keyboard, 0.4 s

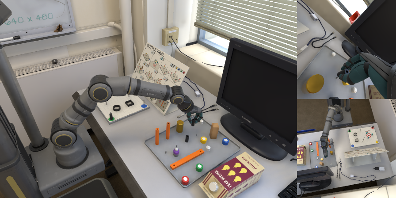R 212 715 780, 0 100 0, 96 0 28, 10, tips 13 27 104, 20 48 105, 6 50 105. Base. Camera 1541, -1 60 80, 100 1 0

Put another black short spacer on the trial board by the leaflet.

> a68 r28 w55 q7 x10 thumb -1 3 0 index -1 -3 0 middle 0 -1 0
